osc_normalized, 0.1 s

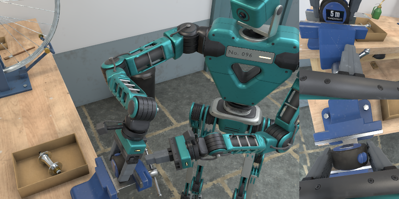R 561 -291 139, 27 -27 -92, -71 -70 0, 71. L 475 -229 95, 46 -87 -17, -88 -47 0, 0. Camera 1047 -21 841, -73 -26 -64, -33 94 -1

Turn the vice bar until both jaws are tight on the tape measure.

[0.005, 0.001, -0.055, 0.006, 0.002, -0.001, -0.31, 0.000, 0.000, 0.000, 0.000, 0.000, 0.000, 0.98]
